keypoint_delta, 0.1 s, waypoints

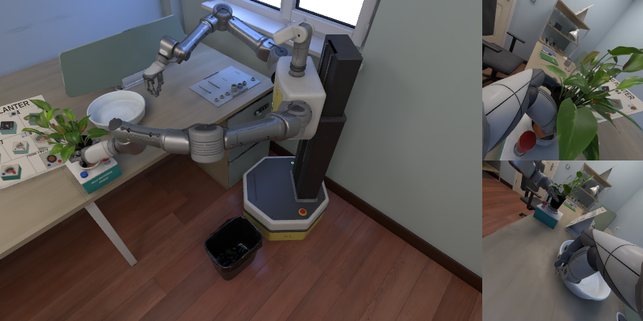R -412 794 1134, -7 98 -16, -71 -16 -69, 0, tips 17 43 133, 25 54 135, 7 54 134, -11 45 65. L -609 764 736, -75 36 56, 60 0 80, 71, tips 12 -8 134, 25 -100 137, 8 -92 135, -11 -47 60. Base. Camera 1681, 1 75 66, 100 -1 0

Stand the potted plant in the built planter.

R500499500504501503497499497t500501499i500499500m500500500r500500500 L500515500491500488509500512t494484499i500500500m500514497r500500500 B500500499
